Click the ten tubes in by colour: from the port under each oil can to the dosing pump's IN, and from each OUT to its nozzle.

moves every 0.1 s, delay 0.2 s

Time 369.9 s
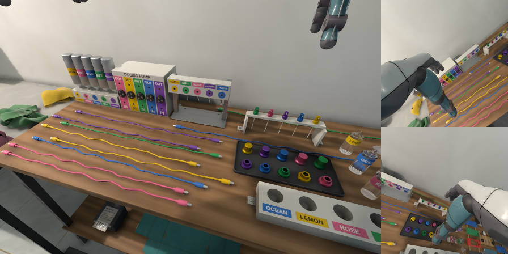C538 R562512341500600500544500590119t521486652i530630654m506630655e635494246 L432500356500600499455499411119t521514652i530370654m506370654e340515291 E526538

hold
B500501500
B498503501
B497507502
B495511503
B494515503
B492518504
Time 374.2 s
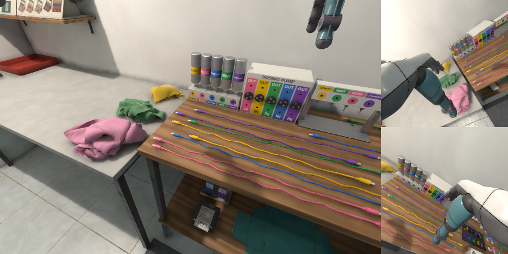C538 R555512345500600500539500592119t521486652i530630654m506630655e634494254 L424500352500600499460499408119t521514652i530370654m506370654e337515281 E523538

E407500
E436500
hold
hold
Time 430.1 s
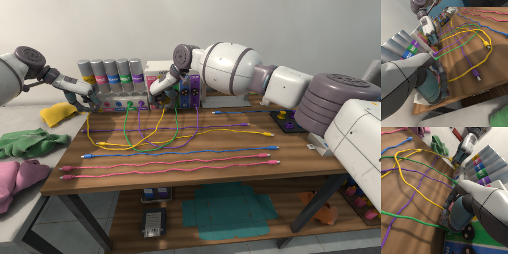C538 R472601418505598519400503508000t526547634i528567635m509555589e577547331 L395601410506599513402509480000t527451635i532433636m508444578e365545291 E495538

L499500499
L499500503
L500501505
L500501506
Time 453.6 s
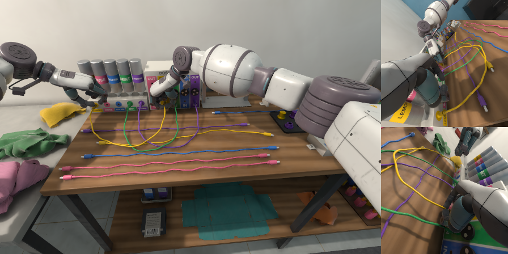C538 R472602419506597524400505504000t525548633i528567634m509556578e577548331 L409588402519594528404524486004t524459634i526424636m508445593e353546278 E495538

R502501512502498498500
R502501513502498499500i503484491
R501500511t502517491
R502500511501500500500
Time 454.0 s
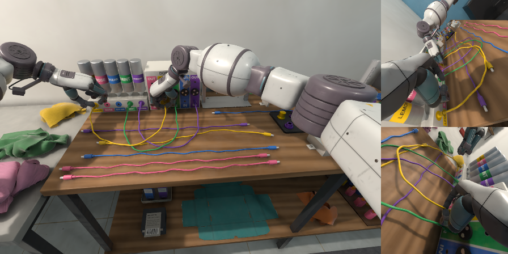C538 R472602421508596528400508500000t525548633i528567634m509556578e575548332 L409588402519594528404524486004t524459634i526424636m508445593e353546278 E495538

hold
hold
R501501510501499499500
R500502508502497498500
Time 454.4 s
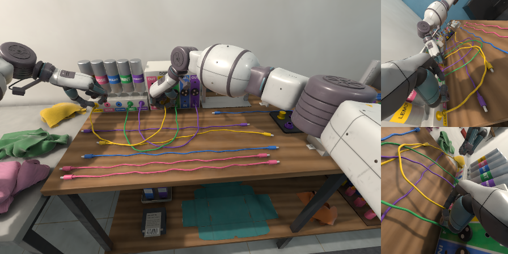C538 R472603421508595529400508500000t525547632i528566634m509556578e575548332 L409588402519594528404524486004t524459634i526424636m508445593e353546278 E495538

R500502510502497498500
R500502512501498498500
R501501512
Re494495501
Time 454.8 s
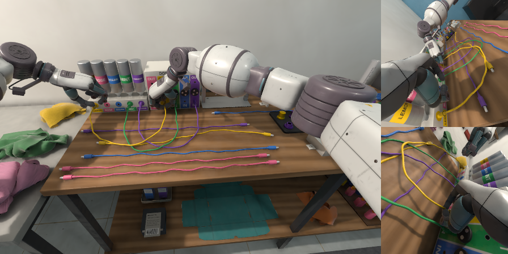C538 R472603421509594533401511496000t525547632i528566634m509556578e575548332 L409588402519594528404524486004t524459634i526424636m508445593e353546278 E495538

hold
R500501512
hold
R500502511
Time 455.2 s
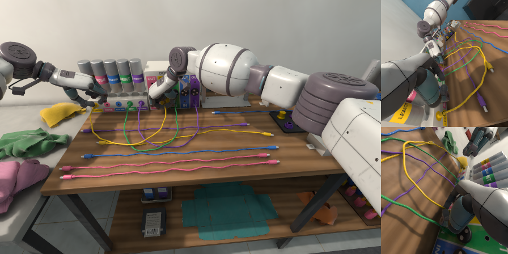C538 R472603422509594534401511495000t525547632i528566634m509556578e575546332 L409588402519594528404524486004t524459634i526424636m508445593e353546278 E495538

hold
R501501511
hold
hold
R499500510
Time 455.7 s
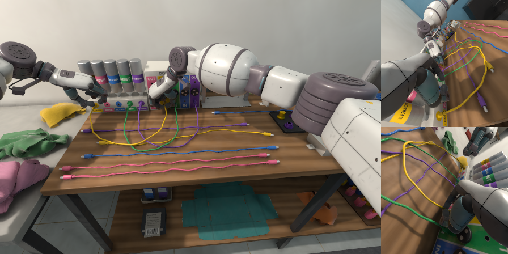C538 R472603421509594534401511495000t525547632i528566634m509556578e575546332 L409588402519594528404524486004t524459634i526424636m508445593e353546278 E495538

R497500508
R496500510
R497500512
hold
R499500512
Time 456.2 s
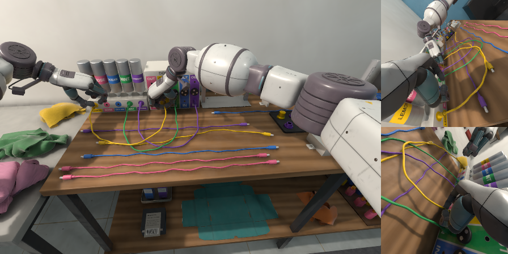C538 R471603421509594534401511496000t525546632i528565634m509556578e574546332 L409588402519594528404524486004t524459634i526424636m508445593e353546278 E495538

R498500512
R497499512
R497500512
R497501512
R498501512
R498500512
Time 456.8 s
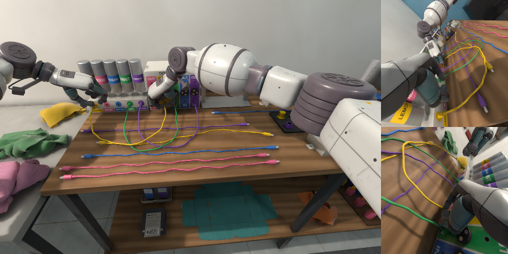C538 R471603422509594534401511496000t525546632i528565634m509556578e574547332 L409588402519594528404524486004t524459634i526424636m508445593e353546278 E495538

hold
hold
R499500506t501517493i502489494m500499501
R500500502t500509497i501497498m500499506
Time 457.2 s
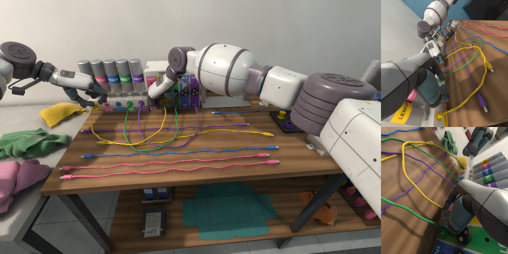C538 R471603422509594534401511496000t525546632i528565634m509556578e574547332 L409588402519594528404524486004t524459634i526424636m508445593e353546278 E495538

R500500501t499499500i499506500m500500509
R499501500t499496501i497509501m500499513
R499500498t499495501i498510501
R499500495i498507501
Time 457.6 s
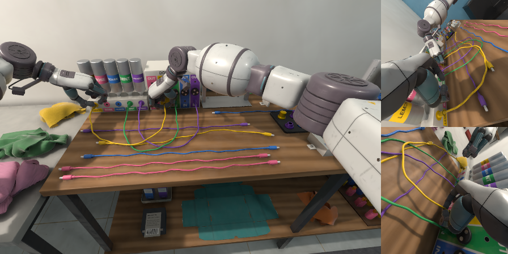C538 R471602420509594534401511496000t525544633i528570634m509555587e576546331 L409588401519594528404524486004t524459634i526424636m508445593e353546277 E495538

R500499493t499498500i499502500
R501496492i500499500
R502490489t500501500
R502483487t500499500i500501500e512488498
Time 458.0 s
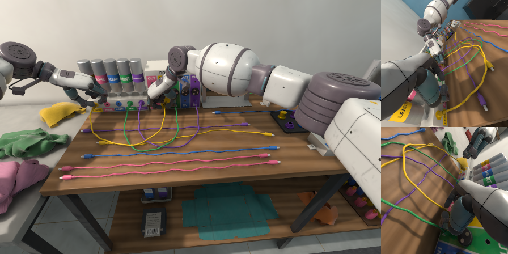C538 R471601418509594533401511496004t524541633i526576635m509554593e577546331 L409588401519594528404524486004t524459634i526424636m508445593e353546277 E495538

R501475484i500501500e514483497
R502471482e514482497 L501500500
R508478487499502500500 L506499500499498500500
R516486496499504501500 L513499501499495500500
